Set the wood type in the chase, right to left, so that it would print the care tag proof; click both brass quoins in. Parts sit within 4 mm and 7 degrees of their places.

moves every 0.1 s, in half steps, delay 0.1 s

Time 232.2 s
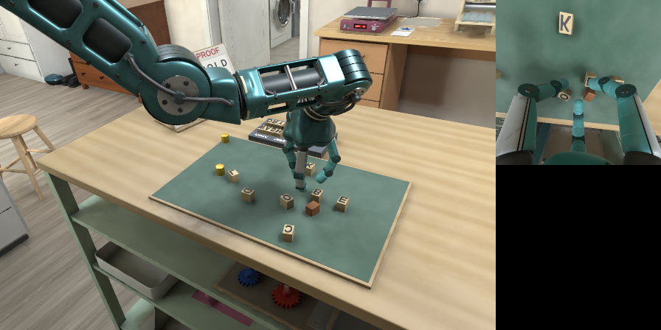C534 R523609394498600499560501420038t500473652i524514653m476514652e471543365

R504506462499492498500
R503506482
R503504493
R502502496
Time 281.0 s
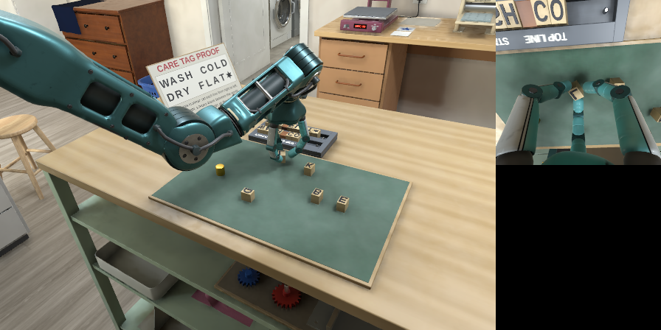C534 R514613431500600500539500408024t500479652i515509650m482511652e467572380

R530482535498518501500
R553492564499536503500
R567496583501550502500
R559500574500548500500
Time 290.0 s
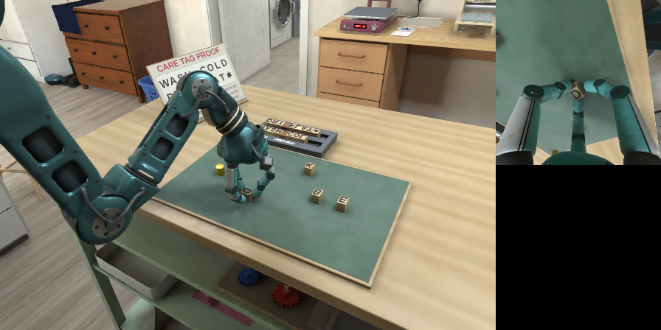C534 R491617398500600500400500502025t500479653i517510652m481511653e431593361

R500498500t500505498i496498498m506497498
R500490500i497498499
R500480500
R500470500
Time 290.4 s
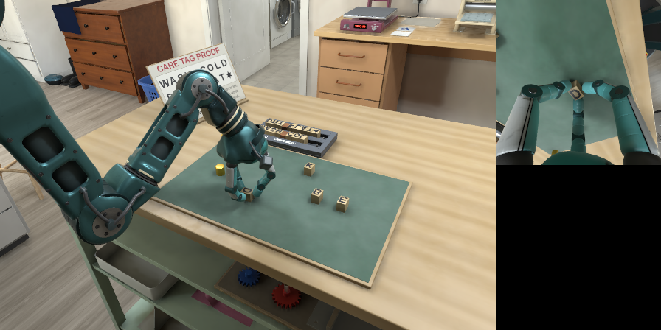C534 R491616398500600500400500502022t500478652i514508650m482510652e432593361

R502464499503502501500
R503468501503508501500
R505476504506518498500
R514480517519536500500
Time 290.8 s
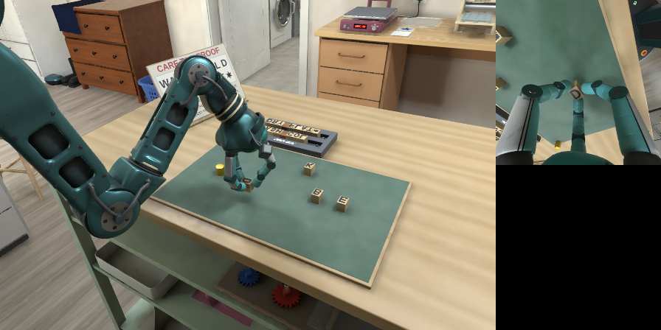C534 R491609398500600501400500505021t500478652i513507650m482510652e435592364

R524484530533554500500
R530488535544566502500
R529494534550572504500
R528496529551574505500
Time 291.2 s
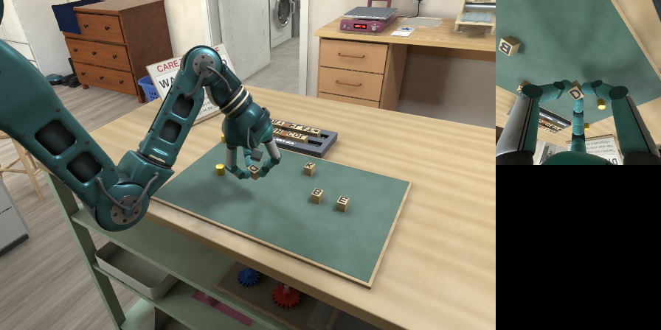C534 R496606404504597523409495540021t500478652i513507650m482510652e438591366

R527498528552574507500
R527496530553574509500
R527494530555574512500
R528492532556576514500
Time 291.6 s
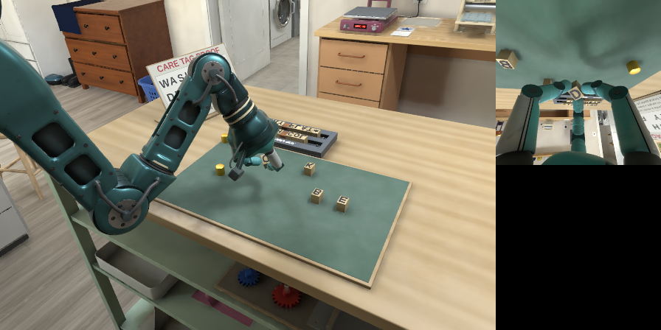C534 R502604412521583552443467575021t500478652i513507650m482510652e438591364

R529490534559576517500
R528486537558574520500
R531486537558576524500
R531488537556576531500m504496499
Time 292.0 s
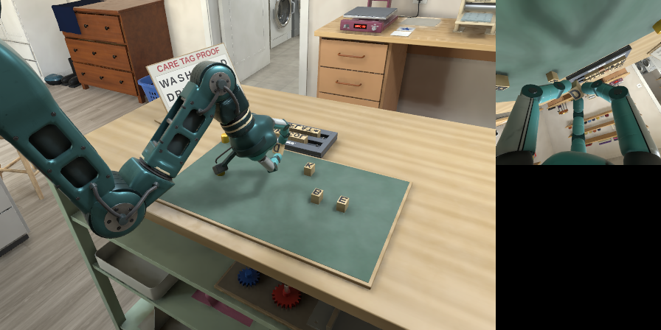C534 R509602419546561564493430571021t500478652i513507650m482510652e437592363

R533492536553576538500m504496499
R533498536549578542500m504496498
R532504534545578547500m504496498
R530508535538578552500m504496498
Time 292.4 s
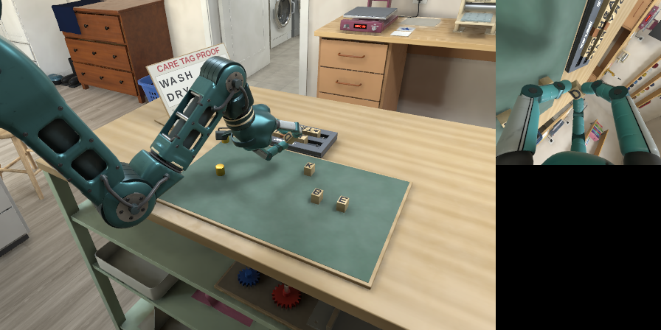C534 R517600427567552553545415528021t500478652i513507650m482510652e442590368

R530512535533578555500m504496498
R531512537531580556500m504496498
R533510536528582558500m504496498
R532508534526582559500m504496498
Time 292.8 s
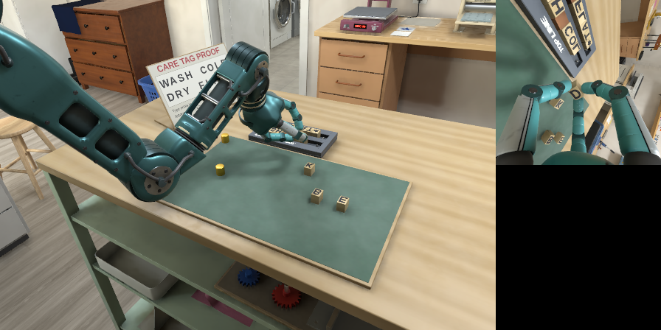C534 R523603435567569528574440471021t500478652i513507650m482510652e452583377

R531508533523584559500m504496498
R528508529522586560500m504496498
R527506528521586558500m504496498
R523506525518582555500m504496498
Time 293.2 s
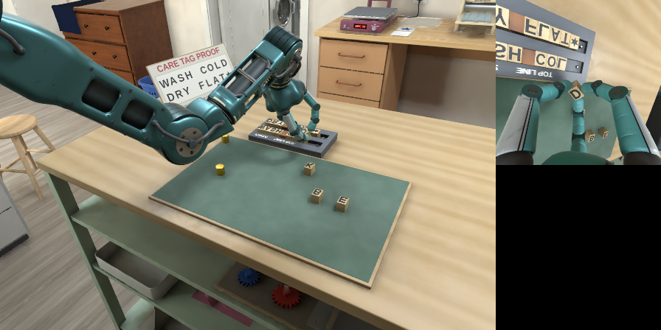C534 R529605442541591507556481419021t500478652i513507650m482510652e466571386

R520508520515578550500m504495498
R518510517510562538500m504495498
R520510516506544525500m504495498
R518510513502524511500m504495498
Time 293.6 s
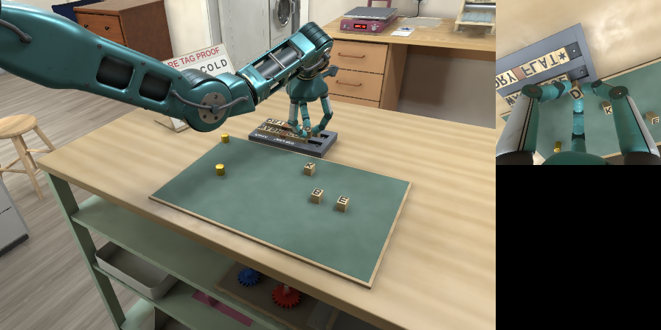C534 R532607447507600503507503400021t500478652i513507650m482510652e476558390

R513510509499510503500m504495498
R506508506497502499500m504495498
Rm504495498
Rm504495498
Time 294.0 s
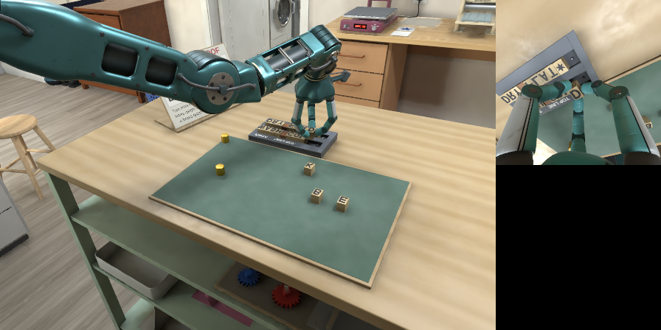C534 R535609449502600502495502400021t500478652i513507650m482510652e479552392

R499502498502500499500m504495498
Rm504495498
Rm504495498
Rm504495498
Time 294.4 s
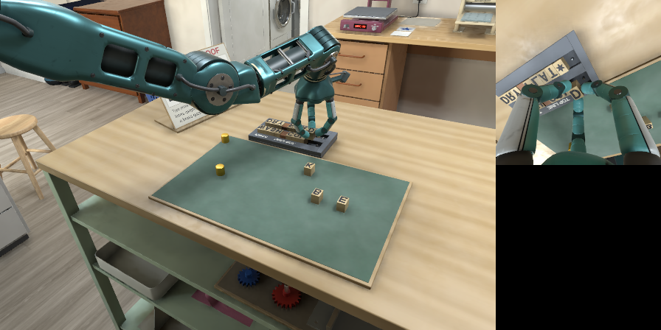C534 R535610449502600503495503400021t500478652i513507650m482510652e479553392

Rm504495498
Rm504495498
R502502499500504500500m504495497
R503504498500508500500m504495497
R502508499t500504499m503495498
R500510500m503495498
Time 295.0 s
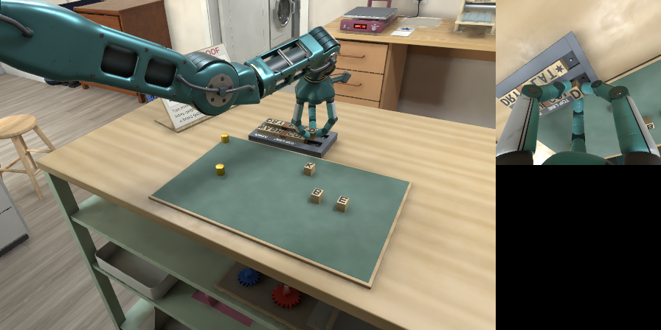C534 R535610449502600503492503400021t500478652i513507650m482510652e479554392

R500510500m503495498
R500510500m503495498
R500512500m503495498
R500510500m503495498
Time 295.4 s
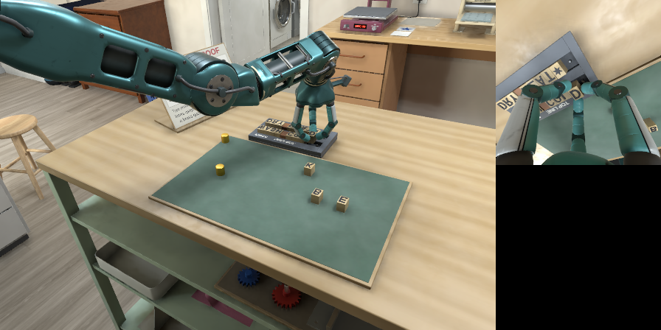C534 R535612449502600503492503400021t500478652i513507650m482510652e479554392

R500510500m503495498
R498510501m503495498
R495506503m503495498
R492502505m503494498
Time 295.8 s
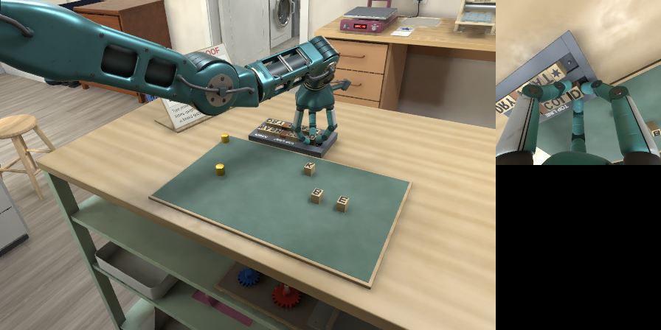C534 R535615449502600503492503400021t500479652i513507650m482510652e479553392

R493500504m503494498
Rm503494498
Rm503494498
Rm503494498
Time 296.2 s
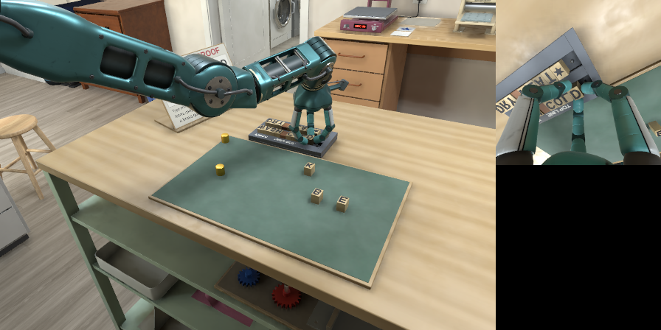C534 R534615449502600503492503400021t500479652i513507650m482510652e478554392

Rm503495498
Rt500502499m501497499
Rt500499500m499500500
Ri501501500
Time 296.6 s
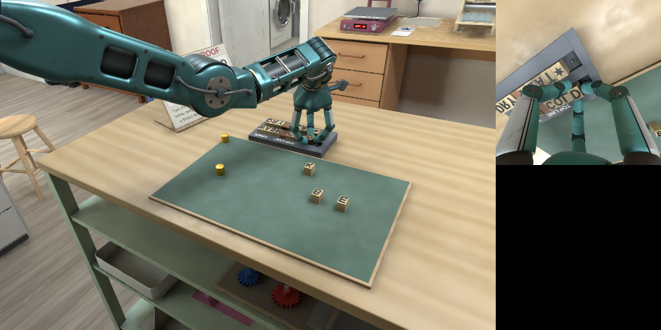C534 R534615449502600503492503400022t500479652i513507650m482511652e478554392

Rt500498500i502501500m499501500
hold
Rt500500499
R500498500t500499500i502501500
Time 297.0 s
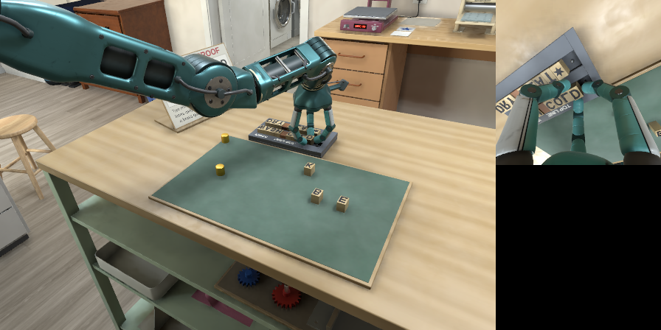C534 R534615449502600503492503400025t500476652i514508650m480511652e478554392

R500496500t500500501i505503501m499500500
R500496500t500497501i507504502m497502500
hold
Ri504503502
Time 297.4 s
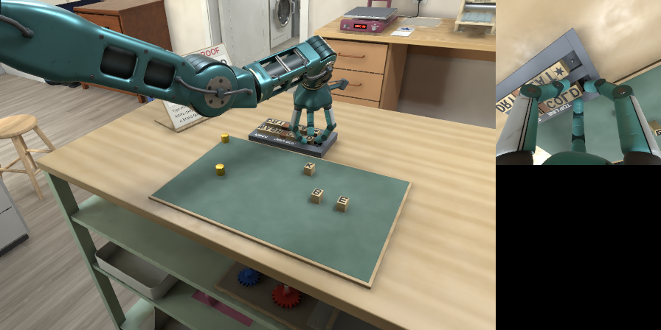C534 R534614450502600503492503400030t500475653i518511651m479512652e478554392

hold
R500496500
R500490500i501501500
R500482500
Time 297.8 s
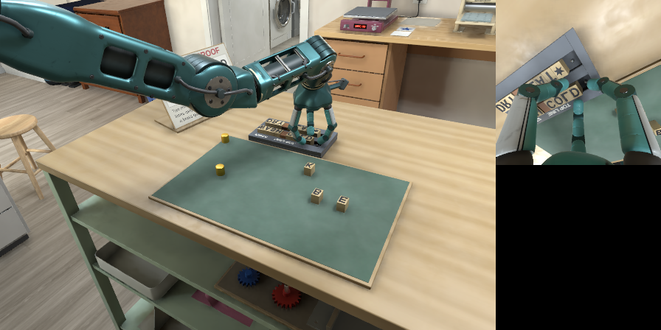C534 R534614450502600503492503400036t500473653i522513652m477513652e478554392

R500474500t500501500i499500500
R490478495498498501500t500502499i498499499m502499499
R476486489498494504500t500505498i494497498m505497498
R453494483499488506500t500501500i499499500m501499500
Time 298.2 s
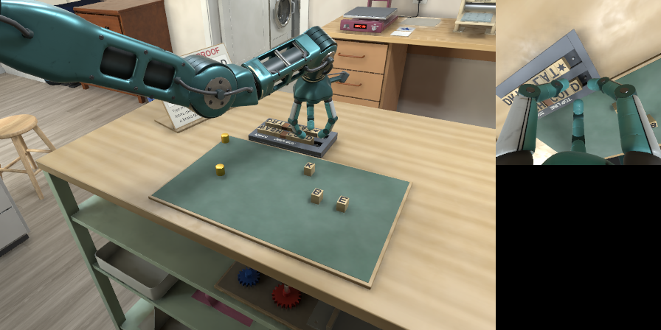C534 R533610449502600502492503400035t500474652i522513652m477513652e477555392

R430496476499480506500t500503499i496498499m504498499
R408498468499474506500t500503499i497498499
R394498461498470504500t500499501i502501501m499501501
R387502454497470502500
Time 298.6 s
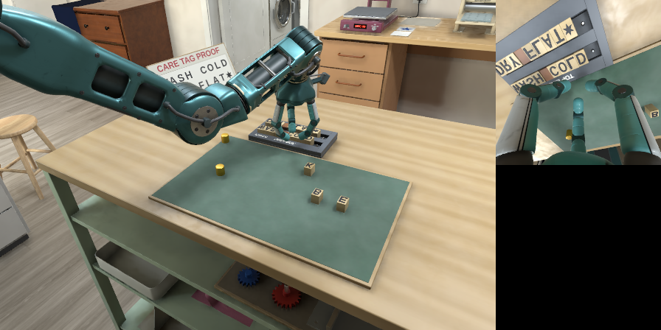C534 R519608444499600502506502400026t500478651i518510651m481511651e470567387

R384504449498470501500
R383504447498470501500
R386504445497472499500
R402506451497476499500
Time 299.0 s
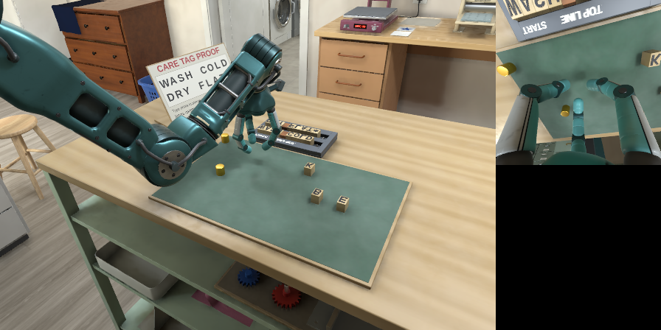C534 R495609433499600501528501404032t500476653i521512652m479512652e454581379

R427506464497482499500
R454504480498488501500
R473506491
R489506498
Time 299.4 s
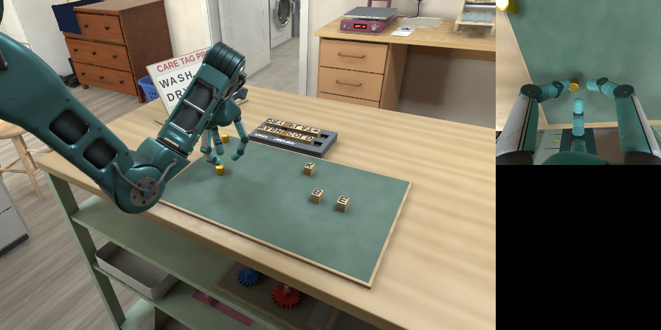C534 R478610425501600500541500409032t500476653i521512652m479512652e444588372

R497504499
R500502500
hold
R501500502502500499500
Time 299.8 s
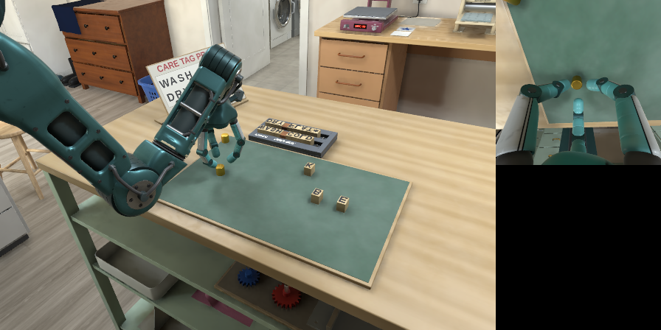C534 R477611425500600500541500409032t500476653i521512652m479512652e443588372

hold
R500500500
hold
hold
R502506499
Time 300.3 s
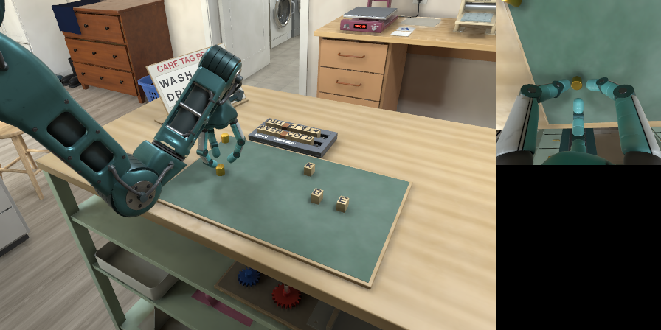C534 R477611425500600500541500409032t500476653i521512652m479512652e443588371

R502518499
R502524499
R502524499
R500518500
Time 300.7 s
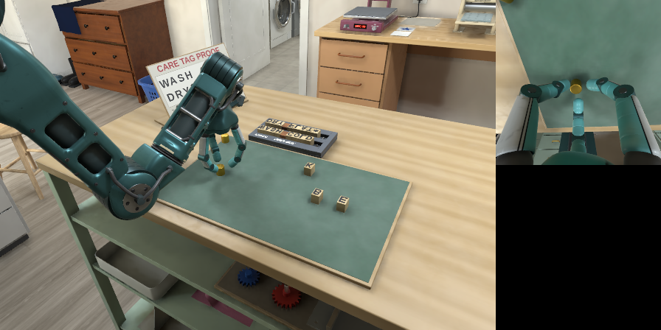C534 R477614425500600500541500409032t500476653i521512652m479512652e442589370

R500514500t500501500
R500508500t500505500i496498500m504498500
R500504500
Rt500505500i496497500m504498500
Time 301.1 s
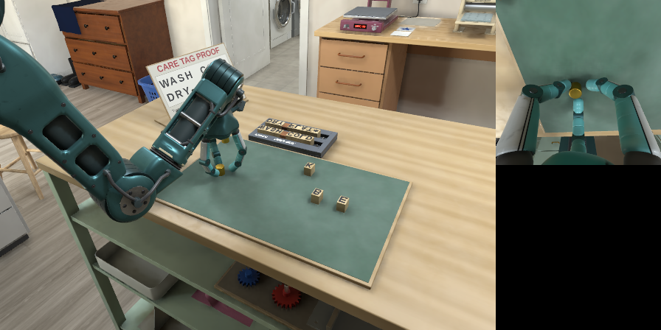C534 R477617425500600500541500409028t500479653i519511653m480511652e441590369

Rt500506500i496497500m504498500
Rt500501500i496497500m504498500
Rt500502499i498499499m503498499
Rt500505497i496498497m506497496
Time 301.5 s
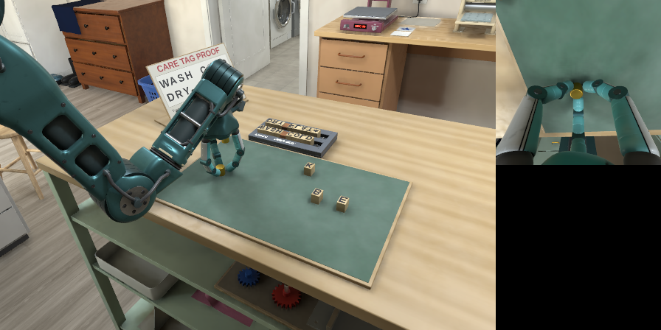C534 R477617425500600500541500409020t500481653i515508653m483510653e441590369

Rt500505498i498499498m504497497
R500494500t500505498i498499499m505497498
R500484500
R500472500
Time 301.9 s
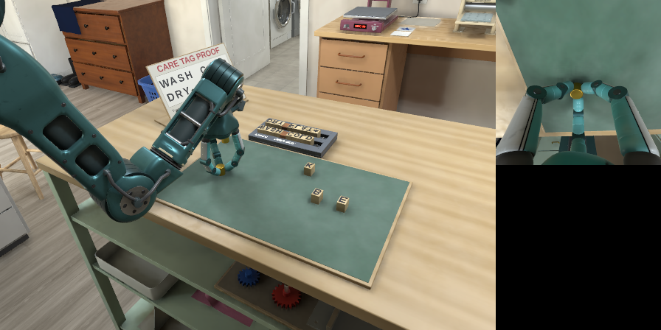C534 R477616425500600500541500409018t500482653i513507651m483510652e441590369

R500464500
R509464503
R522474508498502501500
R547478522498508501500t500505498i498499499m506496497
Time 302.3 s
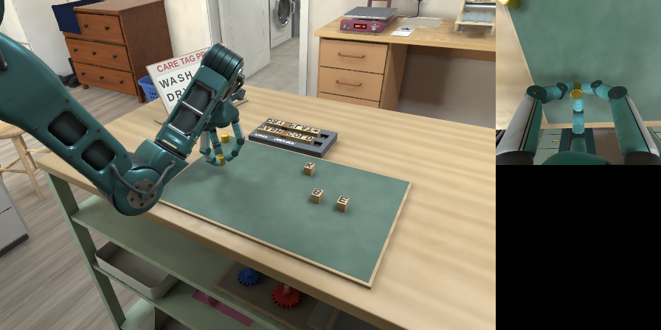C534 R478609425501600500541500409018t500482653i513507651m483510653e443588372

R575478540501514502500i497499499
R600472552503518501500m507496497
R612466556504520500500
R614462555503520498500
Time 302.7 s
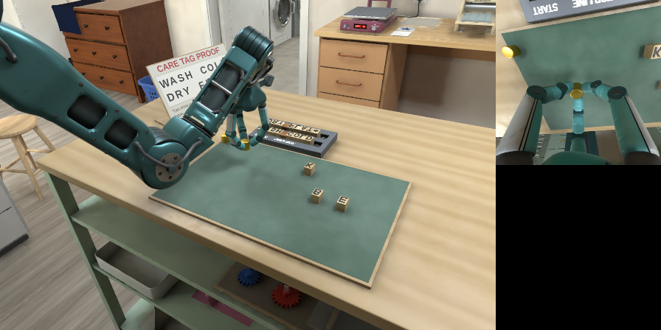C534 R496604434499600501531501405017t500482653i512507651m484510652e455581379

R612462552505522497500
R609462551507522496500
R608462550507522496500
R604462543507522493500
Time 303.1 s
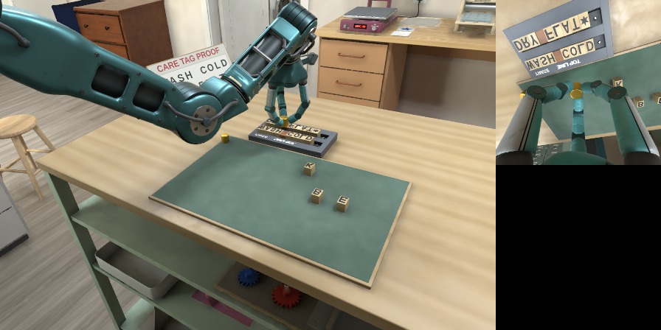C534 R520596446500600504516504401017t500482653i512507651m484509652e471565388

R596464538506522491500
R578468533506520491500
R559474526506516491500
R542484518505512492500
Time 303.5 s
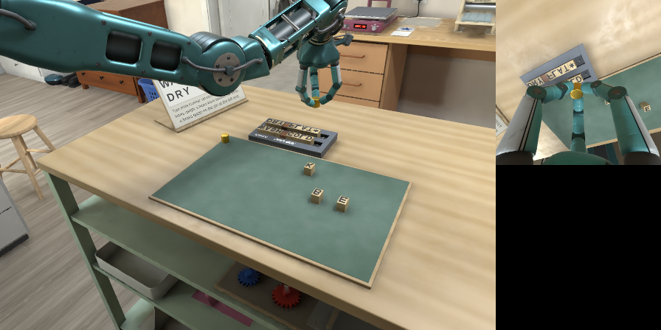C534 R539589453505600507500507400017t500482653i512507651m484509652e482546394

R526492512501508494500
R513496506502504496500
R505500504
R501500502
